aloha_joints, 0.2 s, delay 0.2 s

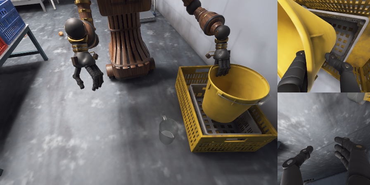R joints 18 2 110 0 -100 -63, 609 -254 486, 47 -3 -88, 41 90 18, 59, tips 0 -39 145, 23 38 146, 0 38 147, -23 38 147. L joints -4 43 93 43 -58 -1, 542 490 338, 50 -2 -87, -86 5 -50, 0, tips 0 11 145, 23 -8 147, 0 -6 147, -23 -9 147. Torso joints 324. Camera 1089 -108 915, -66 10 -74, 21 98 -5
[-0.068, 0.759, 1.617, 0.757, -1.011, -0.022, 0.00, 0.000, 0.011, 0.145, 0.023, -0.008, 0.147, 0.000, -0.006, 0.147, -0.023, -0.009, 0.147, 0.314, 0.035, 1.921, 0.001, -1.746, -1.106, 0.47, 0.000, -0.039, 0.145, 0.023, 0.038, 0.146, 0.000, 0.038, 0.147, -0.023, 0.038, 0.147, 0.324]

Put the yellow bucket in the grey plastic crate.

[-0.047, 0.644, 1.457, 0.714, -0.892, -0.150, 0.00, 0.000, -0.010, 0.134, 0.023, 0.005, 0.141, 0.000, 0.005, 0.141, -0.023, 0.005, 0.141, 0.314, 0.035, 1.922, 0.001, -1.746, -1.105, 0.47, 0.000, -0.040, 0.145, 0.023, 0.038, 0.146, 0.000, 0.037, 0.146, -0.023, 0.038, 0.147, 0.325]
